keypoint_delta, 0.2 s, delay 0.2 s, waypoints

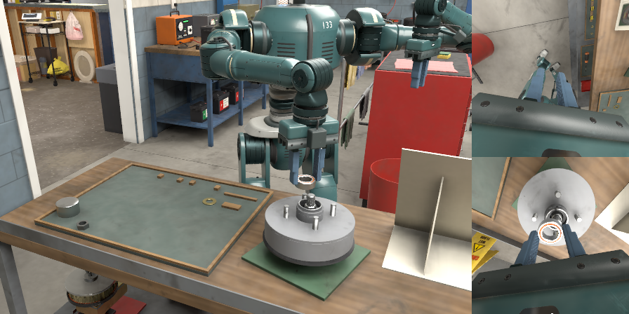R 143 380 804, 0 100 0, 95 0 32, 42. L 508 275 1189, 0 100 0, -73 0 -68, 22. Base. Camera 1444, 0 39 92, 100 0 0

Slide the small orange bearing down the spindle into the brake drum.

R517513498509500503490500497 L500500501499501498499501498 B500500500
